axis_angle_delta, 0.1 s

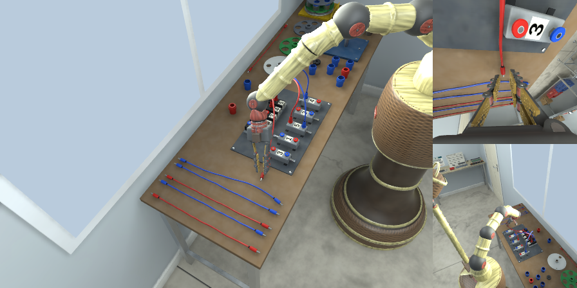R 635 427 901, -17 51 -84, -98 2 21, 23. Base. Camera 470 1159 2012, 27 -57 -78, -95 -30 -11

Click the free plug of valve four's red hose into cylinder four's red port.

position: -0.1 -0.1 -1.7; rotation: 0.00 -0.97 -0.25 0.2
base: 0.0 0.0 0.0
